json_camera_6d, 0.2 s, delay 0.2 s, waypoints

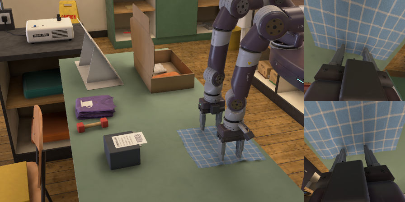R 239 100 1509, 1 88 47, -97 11 -19, 57. L 281 194 1328, 1 89 46, 97 -12 21, 57. Base. Camera 815, -1 -89 -47
{"right": {"position": [0.239, 0.100, 1.509], "rotation": [0.223, 0.458, -0.861, -0.975, 0.111, -0.194], "gripper": 0.057}, "left": {"position": [0.281, 0.194, 1.328], "rotation": [-0.244, -0.441, 0.863, 0.970, -0.121, 0.213], "gripper": 0.057}, "base": [0.000, 0.000, 0.000]}

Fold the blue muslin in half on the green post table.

{"right": {"position": [0.239, 0.106, 1.512], "rotation": [0.223, 0.457, -0.861, -0.975, 0.108, -0.195], "gripper": 0.057}, "left": {"position": [0.282, 0.201, 1.331], "rotation": [-0.245, -0.442, 0.863, 0.970, -0.119, 0.214], "gripper": 0.054}, "base": [0.000, 0.000, 0.000]}
